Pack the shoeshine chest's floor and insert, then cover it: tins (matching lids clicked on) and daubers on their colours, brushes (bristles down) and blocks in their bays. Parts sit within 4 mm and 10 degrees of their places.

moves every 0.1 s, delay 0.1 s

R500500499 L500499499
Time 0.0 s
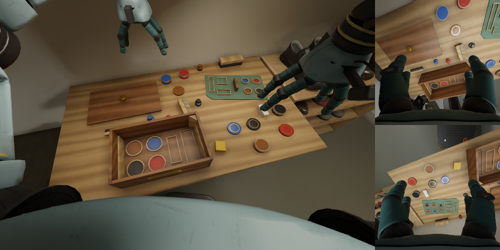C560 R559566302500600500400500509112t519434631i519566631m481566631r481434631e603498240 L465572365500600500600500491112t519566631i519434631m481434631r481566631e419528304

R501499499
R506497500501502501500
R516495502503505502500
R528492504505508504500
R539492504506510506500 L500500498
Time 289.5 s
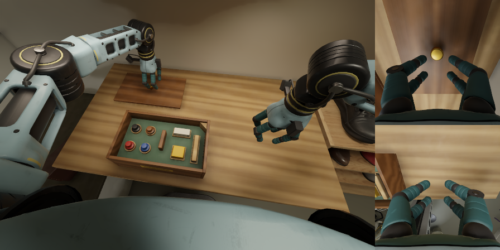C560 R557595297500600500599500484026t519479631i519521631m481521631r481479631e622550257 L461624379499600500516500599040t519528631i519472631m481472631r481528631e429553310

hold
hold
R499500500
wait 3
L499502498500500499500
L498504498
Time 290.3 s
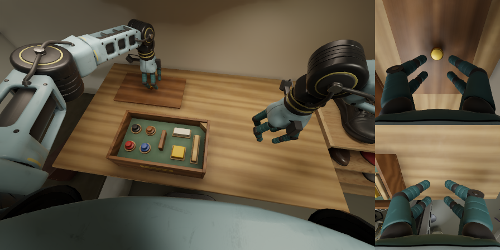C560 R557595297500600500599500484026t519479631i519521631m481521631r481479631e622550258 L461624379499600500516500599040t519528631i519472631m481472631r481528631e429553310

L498509498
L498512498
L499512498
L500510499
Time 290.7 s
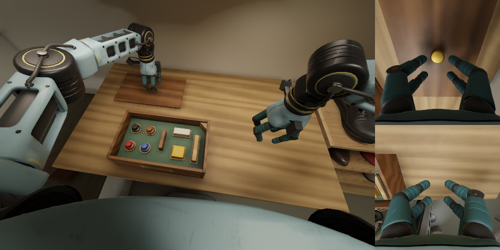C560 R557595297500600500599500484026t519479631i519521631m481521631r481479631e622550258 L460628379500600500516500599040t519528631i519472631m481472631r481528631e430555310

L500506499
hold
hold
hold
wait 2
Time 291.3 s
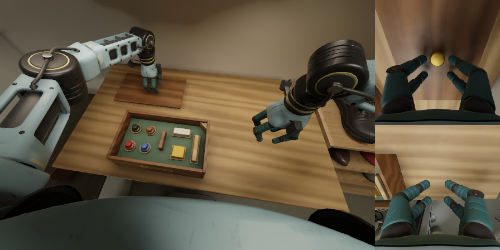C560 R557595297500600500599500484026t519479631i519521631m481521631r481479631e622550258 L460629379500600500516500599040t519528631i519472631m481472631r481528631e430556310

L499500498t500495500i500506500m500505500r500494500
Lt500489500i500512500m500511500r500488500
Lt500489500m500511500
L500500499t500498499i500504499m500503499r500496499
Lt500490496i500517493m500516494r500484493
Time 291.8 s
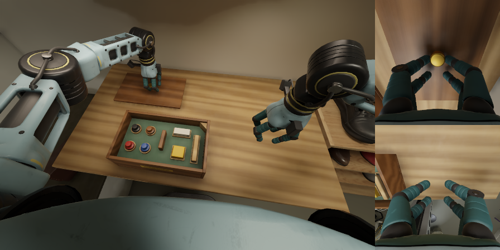C560 R557595297500600500599500484026t519479631i519521631m481521631r481479631e622550258 L460630379500600500516500599024t519520631i519480631m481481631r481518631e430556310

Lt500479490i500533482m500530484r500470483
Lt500473486i500541474m500537477r500464476
Li500539475m500525483r500475483
Lt500472486i500541474m500525483r500475483
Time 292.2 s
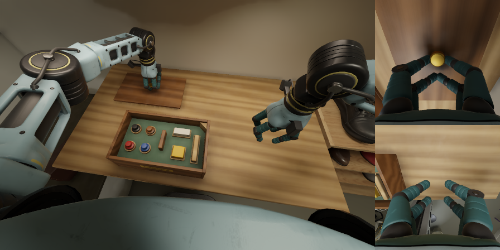C560 R557595297500600500599500484026t519479631i519521631m481521631r481479631e622550258 L460630379500600500516500599020t518518629i519482630m481494625r481504625e430556310

L499498498
L499495498
L499490498
L499481498
L500472498
L501467495
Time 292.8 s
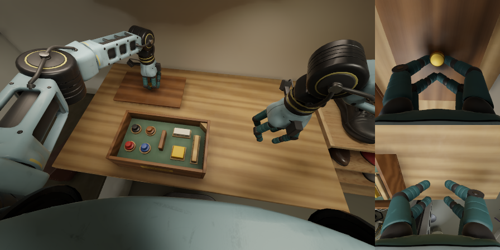C560 R557595297500600500599500484026t519479631i519521631m481521631r481479631e622550257 L460628378500600500516500599020t518517629i519481630m481494626r481504625e429555310

Re499500502 L501463493e492479499
L501464490e490479498
L501466488t500474487i500542472e489480497
L502470483
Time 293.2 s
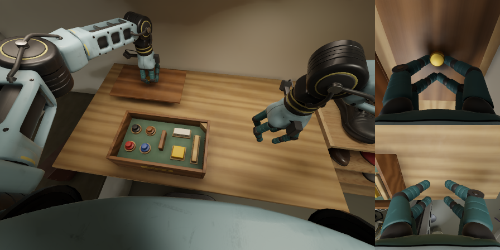C560 R557595297500600500599500484026t519479631i519521631m481521631r481479631e622550257 L461616377500600500516500599020t518517629i519481631m481494626r481504625e425548309

L503472481
L504475477
L505477475
L506480471
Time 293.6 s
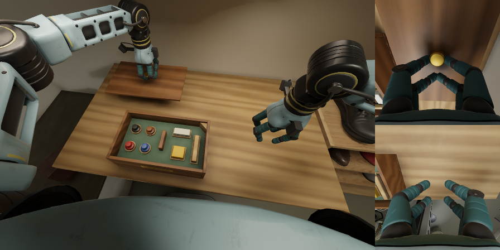C560 R557595297500600500599500484026t519479631i519521631m481521631r481479631e622550257 L462606370500600500516500599020t518517629i519481630m481494626r481504625e417541307

L507481468
L507484465
L508487462
L509489457
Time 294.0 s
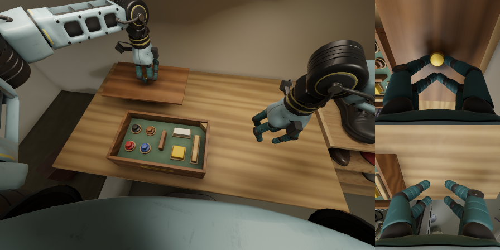C560 R557595297500600500599500484026t519479631i519521631m481521631r481479631e622550257 L464601361500600501516499599020t518517629i519481630m481494626r481504625e412539304

L511490452
L512490447e483491488
L512491444e486491489
L512492443e488492490
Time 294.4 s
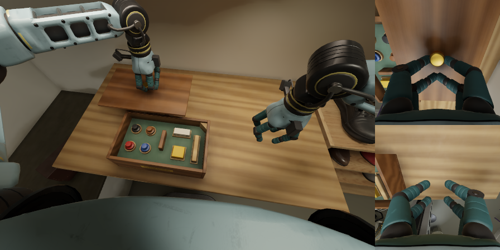C560 R557595297500600500599500484026t519479631i519521631m481521631r481479631e622550258 L467598346500600501516499599020t518517629i519481630m481494626r481504625e405536300

L512493443e490494491
L512494445e492495493
L511496447e495496495
L510499454e498497498
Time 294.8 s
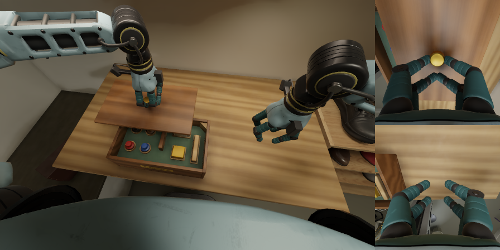C560 R557595297500600500599500484026t519479631i519521631m481521631r481479631e622550258 L471596326500600501516499599020t518517629i519481630m481494626r481504625e401533296

L508503462e499498499
L506506473e501500501
L504509481e502502502
L503509489499500500500e502503503
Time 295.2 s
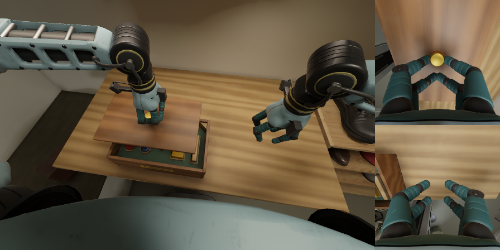C560 R557595297500600500599500484026t519479631i519521631m481521631r481479631e622550258 L474597312500600501516499599020t518517629i519481630m481494626r481504625e400533296

L501508494e501503502
L500505498e502503502
Le501501501
hold
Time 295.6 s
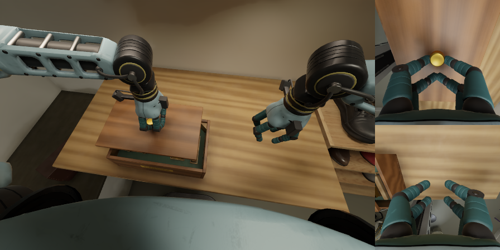C560 R557595297500600500599500484026t519479631i519521631m481521631r481479631e622550258 L475601310501600500516500599020t518517629i519481630m481494626r481504625e400534296

hold
hold
hold
hold
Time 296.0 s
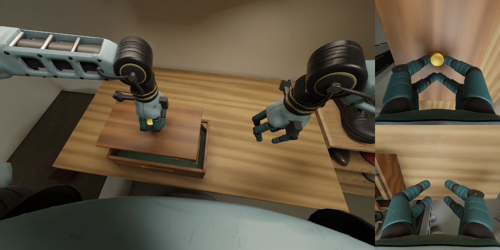C560 R557595297500600500599500484026t519479631i519521631m481521631r481479631e622550258 L475601310501600500516500599020t518517629i519481630m481494626r481504625e400534296

L503498496501500501500
L507498492501500502500
L513499487502500503500
L516500483502500503500
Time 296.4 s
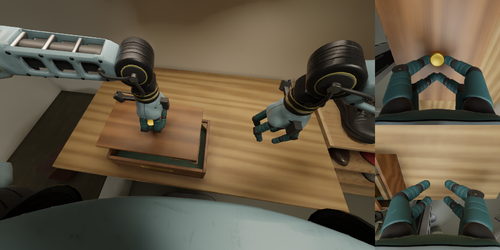C560 R557595297500600500599500484026t519479631i519521631m481521631r481479631e622550258 L476601309500600500516500599020t518517629i519481630m481494626r481504625e403533298

L516500483502500503500
L513500486
L508504491501500501500
L504508495t500474488i500542471
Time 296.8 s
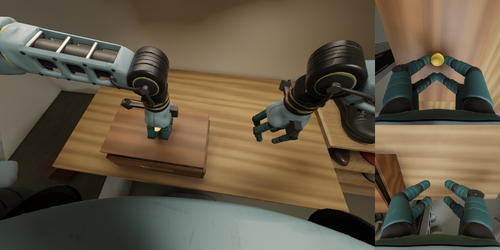C560 R557595297500600500599500484026t519479631i519521631m481521631r481479631e621550258 L481602304497600502516498599020t518517629i519481630m481494626r481504625e408532301

L503507497
L504503498
L503500499500500499500
L501500499500500498500
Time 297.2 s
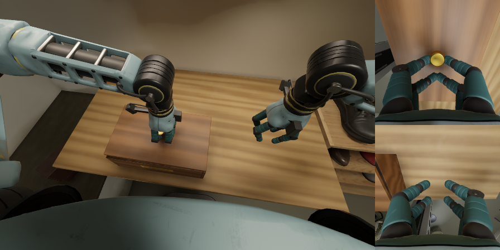C560 R557595297500600500599500484026t519479631i519521631m481521631r481479631e622550258 L483605303497600503516498599020t518517630i519482630m481494626r481504625e410533302

L499501499500500497500
L499501498
L499500496500500498500t500475488i499541472m500525483r500476484
L499499494
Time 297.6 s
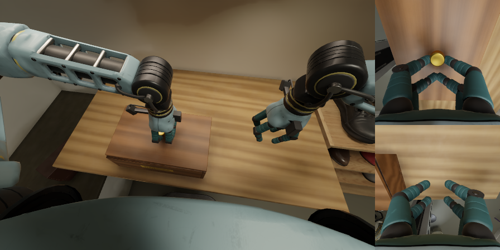C560 R557595297500600500599500484026t519479631i519521631m481521631r481479631e622550258 L483605303499600503516498599020t518518630i519482630m481494626r481504625e409534302

L498500495499500500500
L498500498497500501500
L499501500496500501500
L500501501496500501500i499540473m500524484r500477484
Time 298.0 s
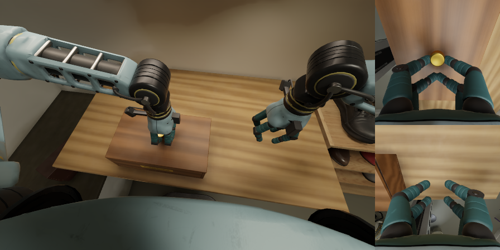C560 R557595297500600500599500484026t519479631i519521631m481521631r481479631e622550258 L482606302500600501516499599020t518518630i519482630m481494626r481504626e408535301

L500501500
L500501500
L500500500
L500500500
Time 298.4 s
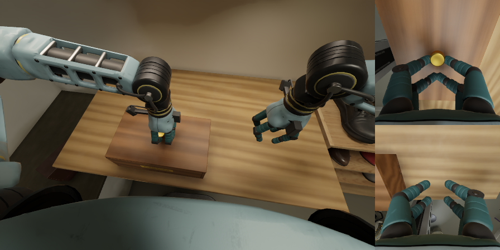C560 R557595297500600500599500484026t519479631i519521631m481521631r481479631e622550258 L483607303500600497516503599020t518518630i519482630m481494626r481504626e408536302

Lt500476489i499540473r500478484
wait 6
L499501500t500487496i499523490m500513493r500488493
L499500500t500501500i500501500m500501500r500501500
Lt500502500i500498500m500498500r500502500
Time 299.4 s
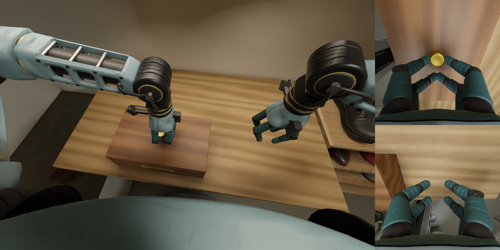C560 R557595297500600500599500484026t519479631i519521631m481521631r481479631e622550258 L483607303499600498516502599020t518518630i519481630m481494626r481504626e408536302

L500499500t500504500i500496500m500496500r500504500
L499495500t500508500i500493500m500488502r500512502
L499489499t500508501i500493500m500486503r500516504
L499481498t500504501i500495500m500486504r500515504e498490496
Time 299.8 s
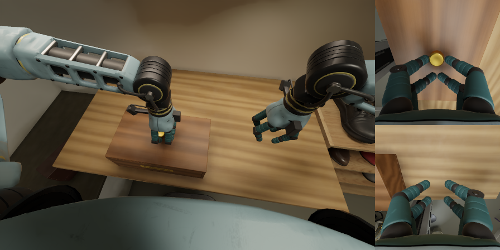C560 R557595297500600500599500484026t519479631i519521631m481521631r481479631e622550258 L482606303499600498516502599033t518524630i519475631m481487628r481512627e408535302

L500475496i500499500m500490503r500511503e497486495
L499467492
L499461487m500496501r500504501
L499460485499500500500
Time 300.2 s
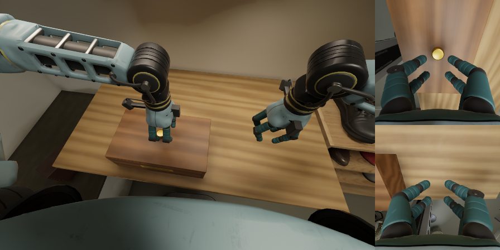C560 R557595297500600500599500484026t519479631i519521631m481521631r481479631e622550258 L482597302499600498516502599038t518527631i519473631m481475631r481525631e407530299

L499464486t500501500
L499473489m500499500
L499482492
L499490495
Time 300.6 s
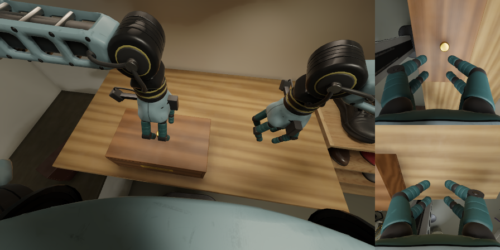C560 R557595297500600500599500484026t519479631i519521631m481521631r481479631e622550258 L482585298500600497516503599038t518527631i519473631m481473631r481526631e406526297

hold
hold
L499500499
hold
hold
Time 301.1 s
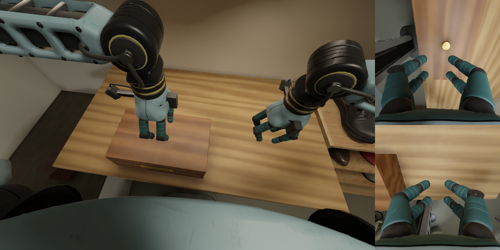C560 R557595297500600500599500484026t519479631i519521631m481521631r481479631e622550258 L482583297499600497516503599039t518527631i519473631m481473631r481526631e406525297

hold
hold
hold
L499500500
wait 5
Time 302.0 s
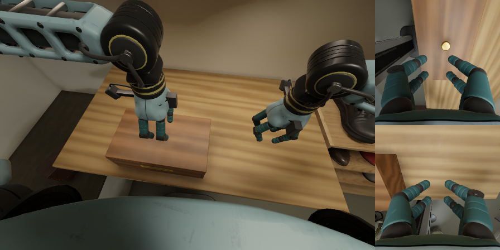C560 R557595297500600500599500484026t519479631i519521631m481521631r481479631e622550258 L482584297499600497516503599039t518527631i519473631m481473631r481526631e406525297

hold
hold
hold
hold
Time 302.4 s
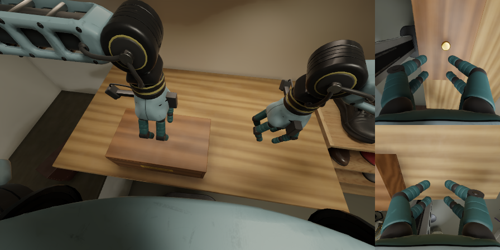C560 R557595297500600500599500484026t519479631i519521631m481521631r481479631e622550258 L482584297499600497516503599039t518527631i519473631m481473631r481526631e406525297

done
